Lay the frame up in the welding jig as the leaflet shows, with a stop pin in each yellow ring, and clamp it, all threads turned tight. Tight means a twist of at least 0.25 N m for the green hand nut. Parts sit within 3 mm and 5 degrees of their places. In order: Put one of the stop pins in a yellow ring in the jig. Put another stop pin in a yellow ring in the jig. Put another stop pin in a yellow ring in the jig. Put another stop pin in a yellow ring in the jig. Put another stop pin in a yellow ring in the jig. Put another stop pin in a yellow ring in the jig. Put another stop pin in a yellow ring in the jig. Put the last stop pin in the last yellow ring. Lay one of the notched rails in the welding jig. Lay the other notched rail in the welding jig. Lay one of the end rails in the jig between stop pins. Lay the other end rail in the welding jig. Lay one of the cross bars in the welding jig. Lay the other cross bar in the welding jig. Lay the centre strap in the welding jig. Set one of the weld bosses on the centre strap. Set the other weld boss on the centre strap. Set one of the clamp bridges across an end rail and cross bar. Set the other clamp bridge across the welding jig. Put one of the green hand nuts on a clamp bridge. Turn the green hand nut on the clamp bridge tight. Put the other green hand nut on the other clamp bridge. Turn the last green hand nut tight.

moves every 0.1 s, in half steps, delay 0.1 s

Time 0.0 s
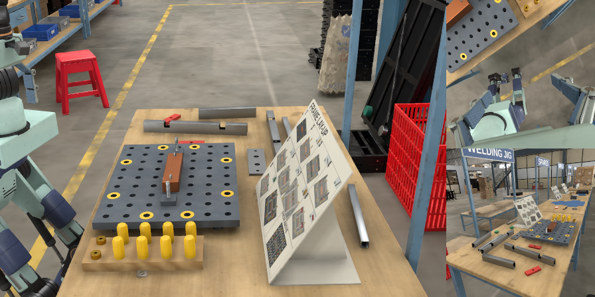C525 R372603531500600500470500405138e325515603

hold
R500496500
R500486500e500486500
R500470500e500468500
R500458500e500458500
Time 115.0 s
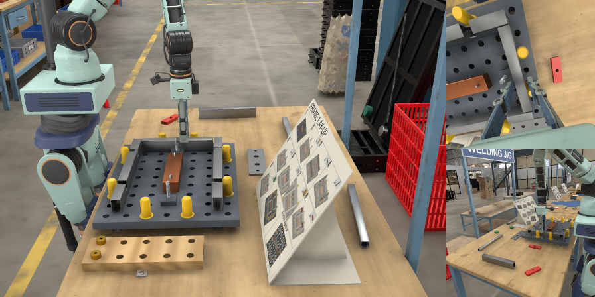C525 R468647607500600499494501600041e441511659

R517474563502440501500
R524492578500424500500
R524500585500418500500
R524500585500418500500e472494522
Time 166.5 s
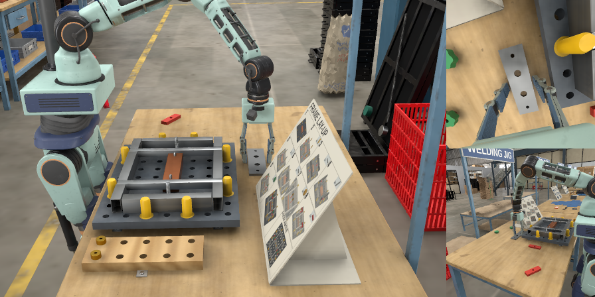C525 R523669601499600499400499501053e470543644

hold
hold
R500498500
R500488500
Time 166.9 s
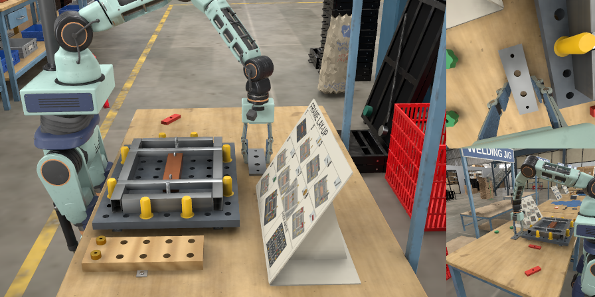C525 R523669601499600499400499501053e470543644

R498474499
R495448497
R489422492
R474406482
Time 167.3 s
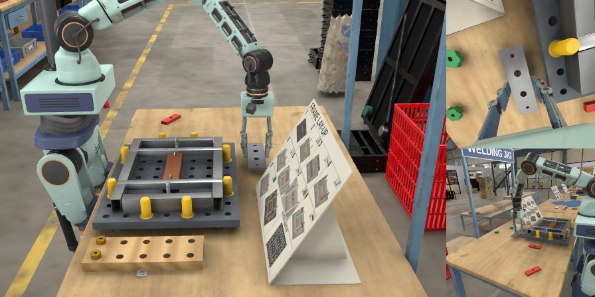C525 R523661601500600499400500501053e468539644

R453406470
R430420457500498500500e460430491
R417440447
R409460439
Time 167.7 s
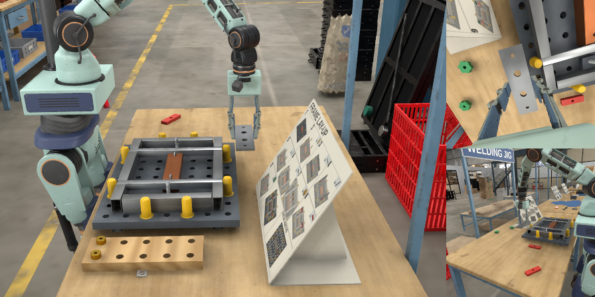C525 R508642591500600499400500500053e458520642

R405476437
R402488437
R401494436
R401500436e483476454
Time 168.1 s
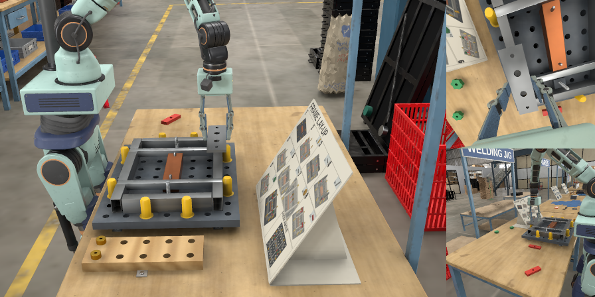C525 R487639577500600499400500500053e451510633

R402502437502498501500e487482452
R407506441e488484448
R414510445499500502500
R437518461
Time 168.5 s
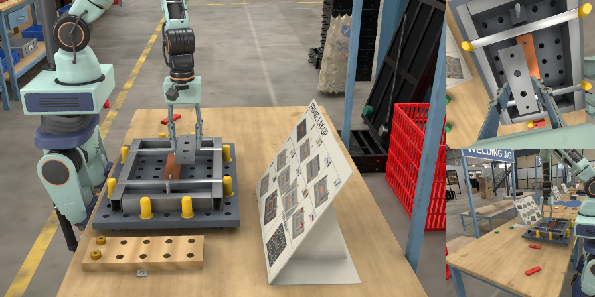C525 R467641564500600500400500500053e449507621

R460526477
R482520490
R495510497
hold
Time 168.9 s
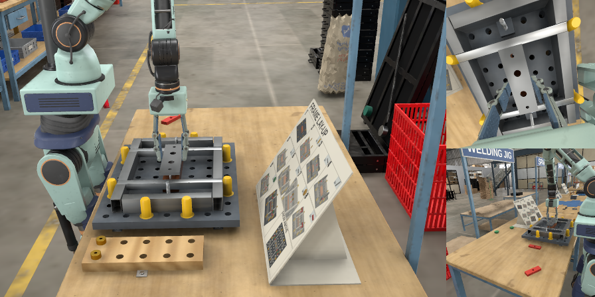C525 R462646561499600500400499500053e450508616

hold
hold
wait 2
R500500500
R502504501
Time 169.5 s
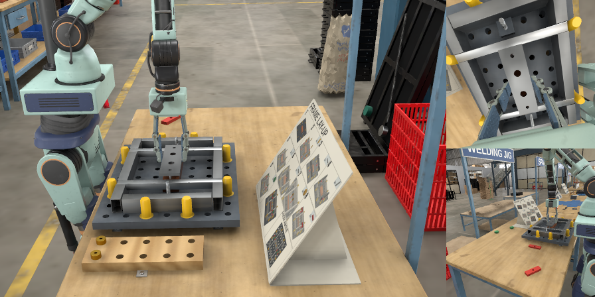C525 R462646561499600500400499500053e450508616

R502506501
R500508500
R498508499
R498508499
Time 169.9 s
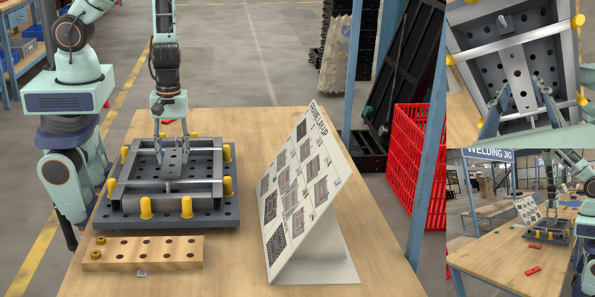C525 R462649561499600500400499500053e451509615

R500508500
R500508500
R500506500
hold
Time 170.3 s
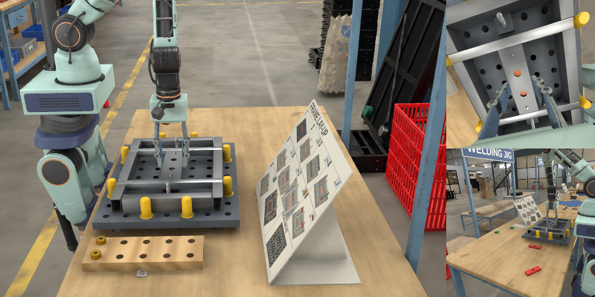C525 R462651561499600500400499500053e453511614

hold
R500496500
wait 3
R500500500500500500513
hold
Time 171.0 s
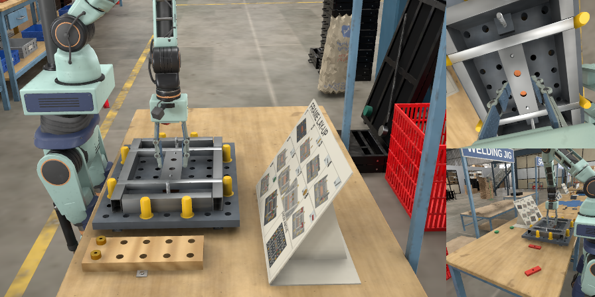C525 R462651561499600500400499500053e452511614

hold
hold
hold
hold
R500490500500500500470
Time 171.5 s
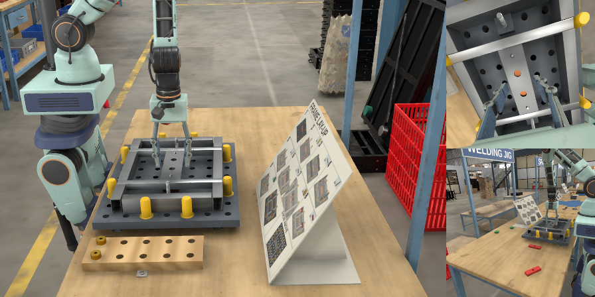C525 R462651561499600500400499500066e452511614

R497480493500496500500
R485474465501482498500
R472474432501464498500
R460482404500450500500
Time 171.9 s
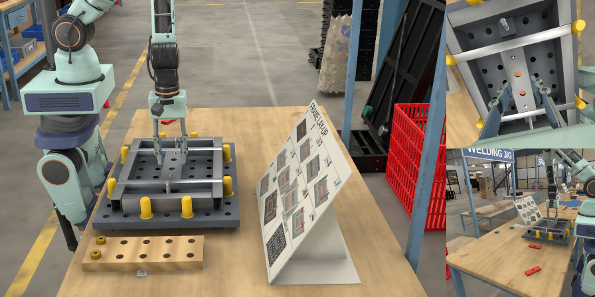C525 R460646556500600500400500490037e449508609

R455488393500444500500
R452492386500440500500
R451496385498438499500e479518415
R451498385497440501500e477522418
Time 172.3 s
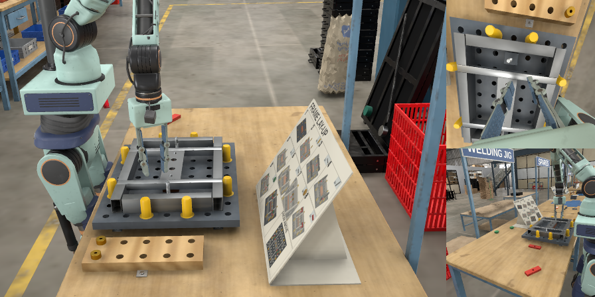C525 R450644532500600500414500449036e444510590

R452500386497440501500e471524416
R452502386498440499500e466530416
R452504386498438499500
R452508386497438501500
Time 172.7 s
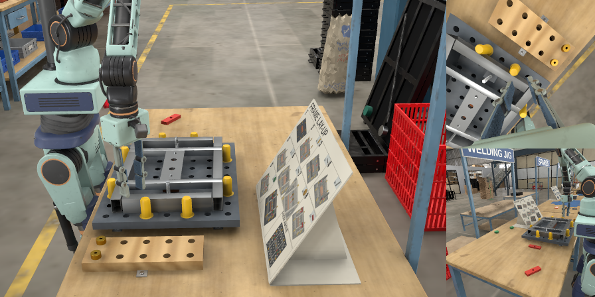C525 R439644507500600500445500416036e437517571

R454512388497442501500
R454524390498444499500
R458534400498446499500
R472544432498464499500
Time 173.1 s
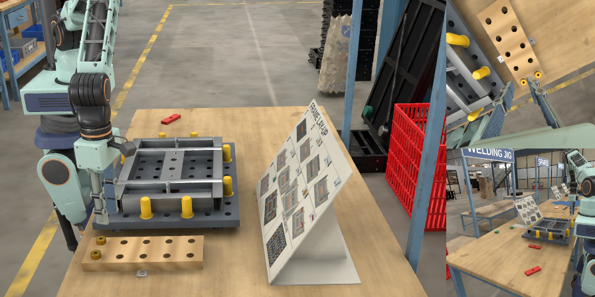C525 R429648483499600500487500401036e427530553

R486548464497480501500
R497536486
R501520496
R502506501498500499500
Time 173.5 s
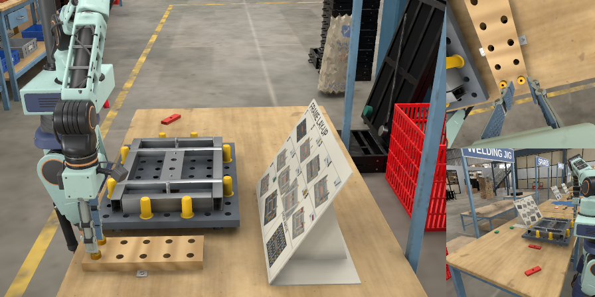C525 R426656476499600500501500400036e425537548

hold
hold
hold
hold
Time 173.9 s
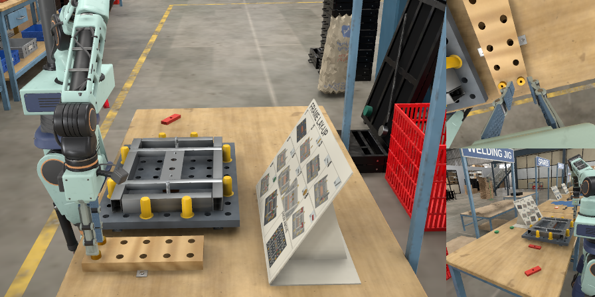C525 R426657476500600500501500400036e425537548

R500506500
R498514499
R498522499
R498526499
R499520502
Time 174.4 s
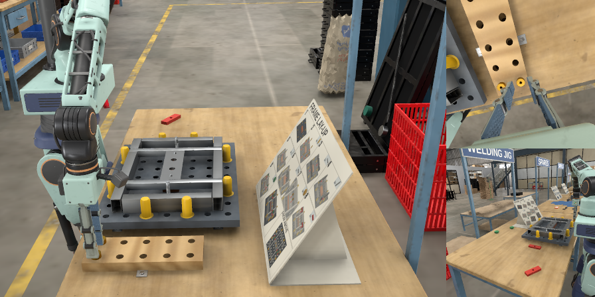C525 R426661476500600500501500400036e425539547

R499510502500500500475
hold
R500502500
hold
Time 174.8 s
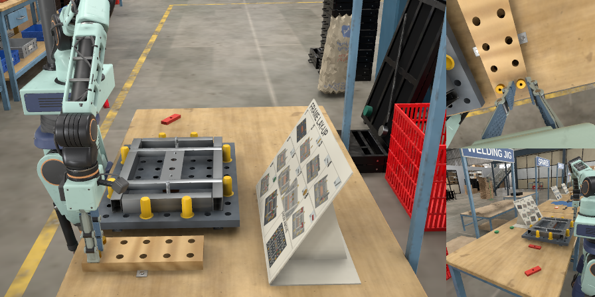C525 R425663476500600500501500400023e425540547

hold
hold
R500498500
R500488500
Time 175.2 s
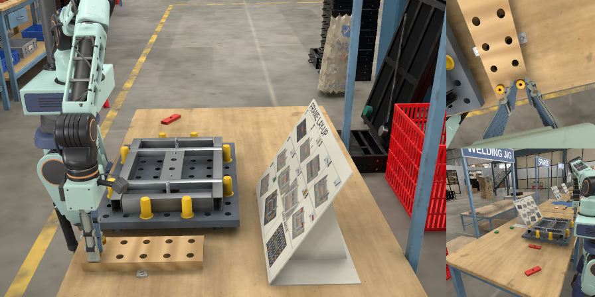C525 R426663476499600500501500400022e425540547

R502470501
R505444511e510462524
R510424524
R525420552
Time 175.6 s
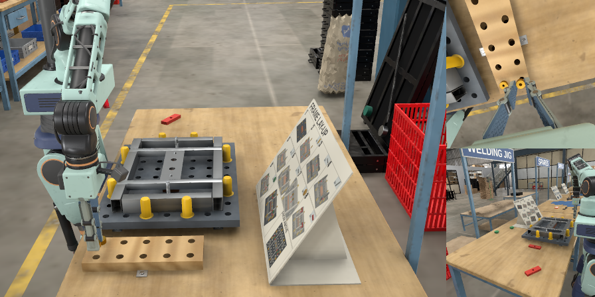C525 R427652478500600499501499400022e426532552

R536430581
R545448600
R550466607
R550482610
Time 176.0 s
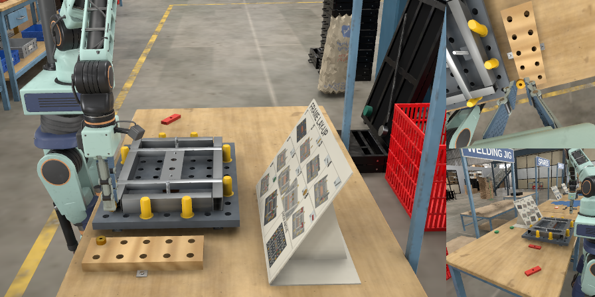C525 R436640498500600499501499400022e430515568

R553490613
R553494613e522464574
R552498614
R552502614
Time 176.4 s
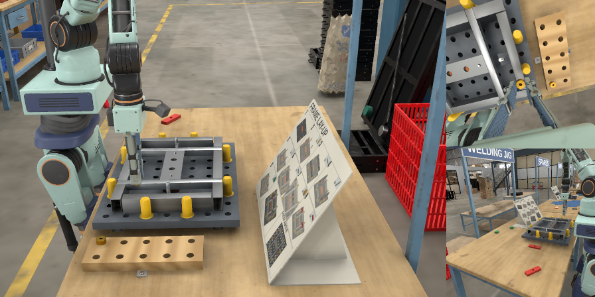C525 R447638523500600499501499400022e434505584

R552506611
R551510609
R547514604
R536520578
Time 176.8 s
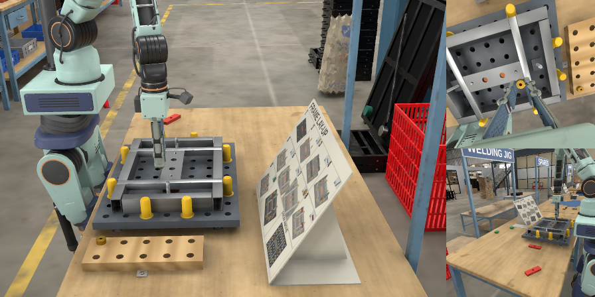C525 R458640547500600499501499400022e436501598

R523526550
R512524525
R504516508
hold
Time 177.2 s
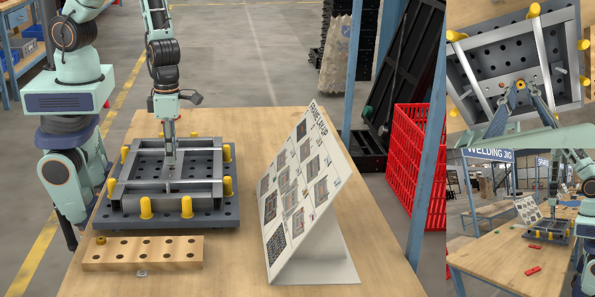C525 R462645554500600499501499400022e439503599

hold
hold
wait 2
R500502500
R500506500
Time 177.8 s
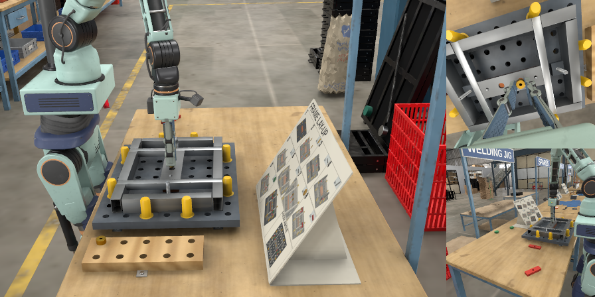C525 R462645554500600499501499400022e439503599

R499510497
R499510497
R500510500
R502510501
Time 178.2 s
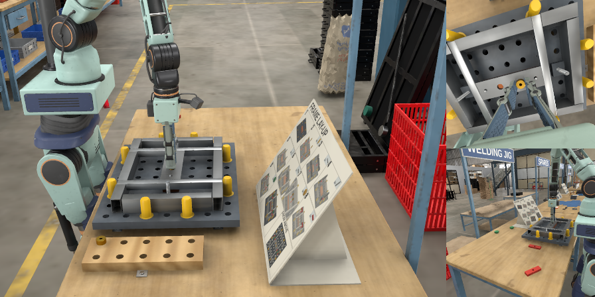C525 R462647554500600500501500400022e440504598

R500498500
hold
hold
hold
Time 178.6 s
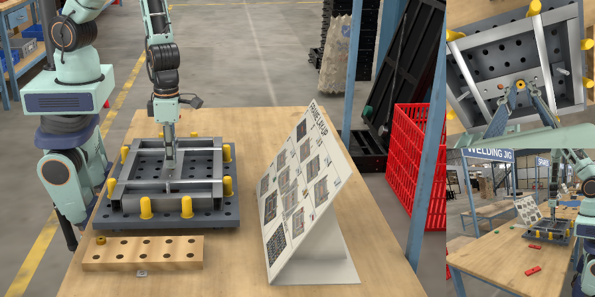C525 R462647554500600499501499400022e440504598

hold
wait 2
R500502500
R500504500
R500504500
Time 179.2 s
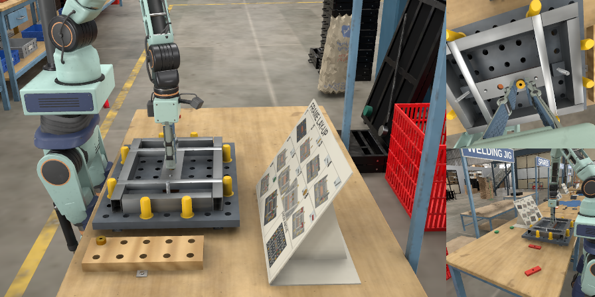C525 R462647554500600499501499400022e440504598

R500504500
R500504500
R500504500
R500504500
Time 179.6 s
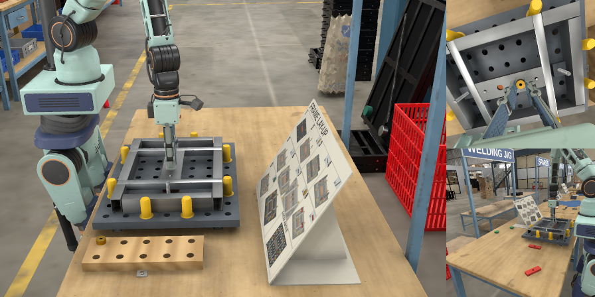C525 R462648554500600499501499400022e440504597

R500504500
R500506500
hold
R500504500
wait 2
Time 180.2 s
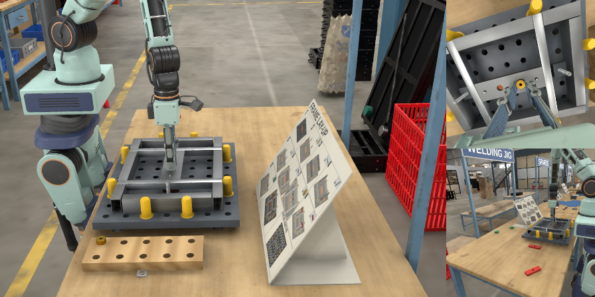C525 R462649554500600500501500400022e441505597

hold
R502504501
R501504498
hold
R499504497
R498504499
R496504499
hold
R499504502
R498504503
R499504504
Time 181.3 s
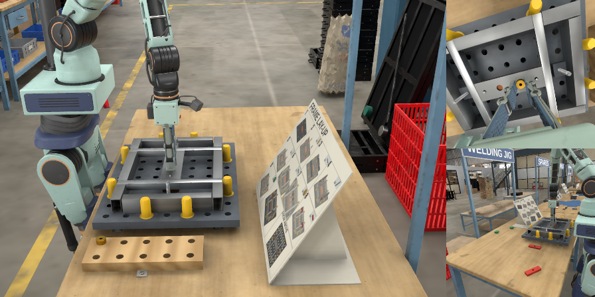C525 R462649554500600499501499400022e440504597

hold
R502506504
R505504503
hold
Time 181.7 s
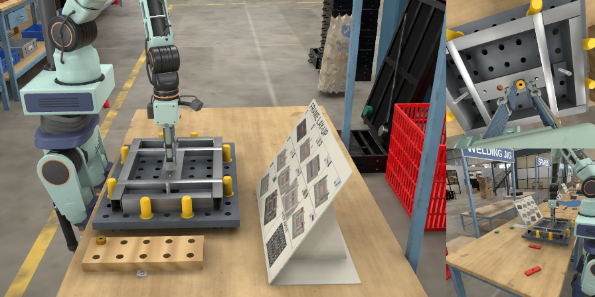C525 R462649554500600499501499400022e441505597

R503504499
hold
R504504498
R505504496
R503504495
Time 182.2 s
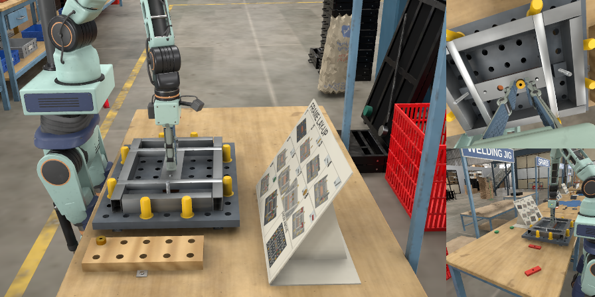C525 R462649554500600500501500400022e441505597

R503504492
R501504491
R500504493
R498504492
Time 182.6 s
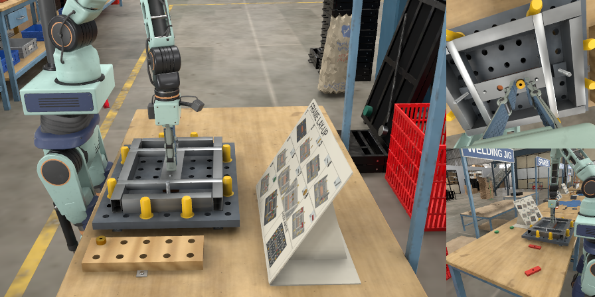C525 R462649554500600500501500400022e441505597

R497504493
R495502494
R493504495
R493504495
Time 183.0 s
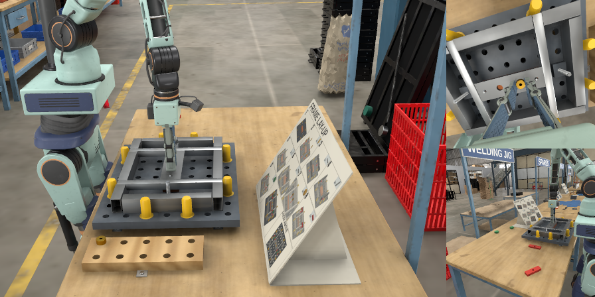C525 R462649554500600500501500400022e440505596

R492504497
hold
R494504501
R496504502
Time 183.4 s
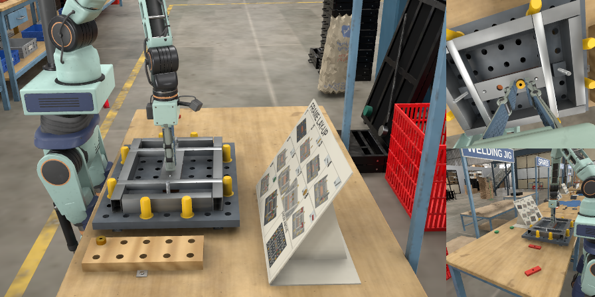C525 R461649554501600500501500400022e440504596

R495504504
R495504507
R497504508
R500506510
